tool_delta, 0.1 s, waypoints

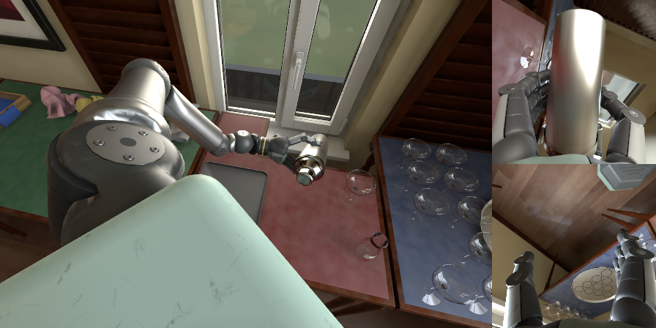R 625 402 -271, 0 100 0, -62 0 79, 126, tips 0 -75 145, 23 74 147, 0 74 147, -23 74 147. L 214 578 464, 98 8 -18, 12 -96 25, 69, tips 0 45 145, 23 -41 147, 0 -42 146, -23 -42 146. Base. Head 52 53. Camera 1484, 0 80 60, 100 0 0

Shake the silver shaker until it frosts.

R501500499500500500500 L500501500500500500486t500473495i500517498m500516498r500516498 B500500499 E498500
